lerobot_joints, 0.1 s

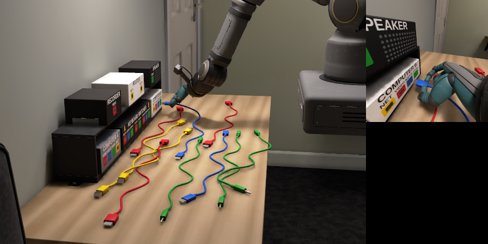R joints 42 64 16 98 27 -43 32, 542 -289 792, 70 -2 -71, 0 -100 3, 5, tips 15 27 90, 17 50 92, 5 38 53. Torso joints 579. Base. Camera 239 1168 1165, 17 -95 -28, -98 -18 -1
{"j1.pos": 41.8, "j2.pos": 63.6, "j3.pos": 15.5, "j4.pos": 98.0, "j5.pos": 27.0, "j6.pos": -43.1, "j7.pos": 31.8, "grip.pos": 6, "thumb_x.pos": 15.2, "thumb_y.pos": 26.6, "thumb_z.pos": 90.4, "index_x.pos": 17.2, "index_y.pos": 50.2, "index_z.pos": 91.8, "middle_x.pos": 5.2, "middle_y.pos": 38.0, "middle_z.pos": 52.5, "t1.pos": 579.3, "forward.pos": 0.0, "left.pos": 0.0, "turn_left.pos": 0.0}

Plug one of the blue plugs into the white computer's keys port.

{"j1.pos": 41.2, "j2.pos": 64.3, "j3.pos": 15.5, "j4.pos": 96.8, "j5.pos": 27.9, "j6.pos": -42.9, "j7.pos": 31.3, "grip.pos": 0, "thumb_x.pos": 15.2, "thumb_y.pos": 31.1, "thumb_z.pos": 88.4, "index_x.pos": 16.2, "index_y.pos": 45.2, "index_z.pos": 88.7, "middle_x.pos": 5.2, "middle_y.pos": 38.0, "middle_z.pos": 52.5, "t1.pos": 579.3, "forward.pos": 0.0, "left.pos": 0.0, "turn_left.pos": 0.0}
